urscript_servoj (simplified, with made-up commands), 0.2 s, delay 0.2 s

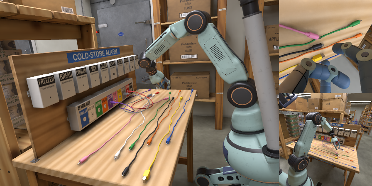R joints 13 13 99 -33 71 122, 393 -229 76, -29 -51 -81, -39 -71 59, 33, tips 0 28 103, 19 11 147, -20 11 147. Torso joints 81. Base. Camera 103 909 371, 37 -89 -26, -93 -36 -8
servoj([0.2226, 0.2249, 1.7245, -0.5827, 1.2308, 2.1223])
rq_move(196)
set_thumb([0.000, 0.028, 0.103])
set_index([0.019, 0.011, 0.147])
set_middle([-0.020, 0.011, 0.147])
set_torso([0.081])
set_base([0.000, 0.000, 0.0000])

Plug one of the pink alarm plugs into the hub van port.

servoj([0.2084, 0.2926, 1.7622, -0.6053, 1.1500, 2.1969])
rq_move(195)
set_thumb([0.000, 0.029, 0.102])
set_middle([-0.019, 0.011, 0.146])
set_base([0.000, 0.000, 0.0001])
